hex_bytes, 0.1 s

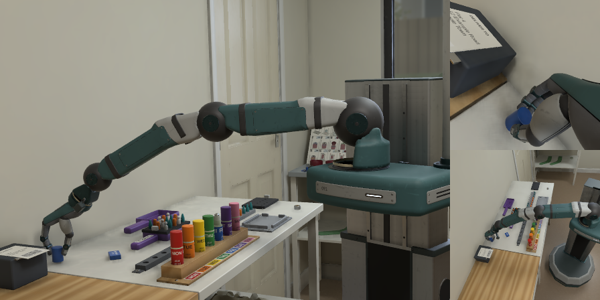R -470 452 1592, -7 100 2, -96 -7 26, 22, tips 14 28 124, 21 65 125, 4 65 124. Base. Camera 487, 0 12 99, 100 4 0

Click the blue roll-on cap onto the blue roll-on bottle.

800811725800800800EC37FC7E480180481F803800800800800800800
